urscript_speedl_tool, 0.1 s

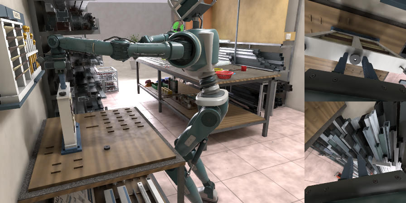R -214 178 1592, -81 57 15, -56 -82 11, 13. L -442 236 1057, -1 100 0, -35 -1 94, 39. Base. Camera 532, -1 30 95, 100 3 0

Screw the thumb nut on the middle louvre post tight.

speedl(in_tool([0.000, 0.000, 0.000, 0.00, 0.00, 0.00]), a=5) # right
rq_move(225) # right
speedl(in_tool([0.001, 0.001, 0.004, 0.01, 0.02, -2.08]), a=5) # left
rq_move(164) # left
set_base([0.000, 0.000, 0.00])
